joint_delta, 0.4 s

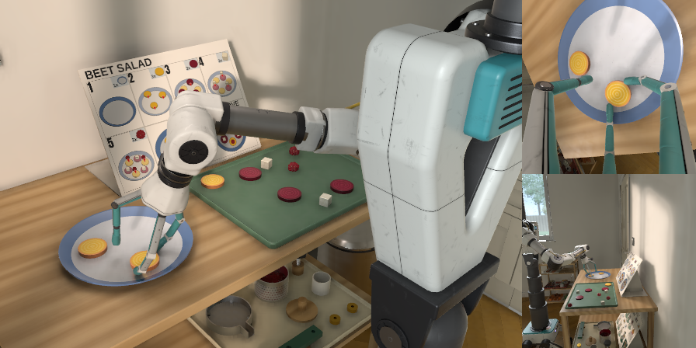R joints 46 17 -62 94 -144 80 30, 541 108 27, 37 23 -90, -77 -48 -43, 67, tips 0 -43 199, 33 21 199, -32 21 198. Torso joints 473. Base. Camera -251 497 686, 65 -58 -49, -65 -76 2

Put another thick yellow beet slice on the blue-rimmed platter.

R513505510518512522504509t500498500i506503501m493504501 B500500500
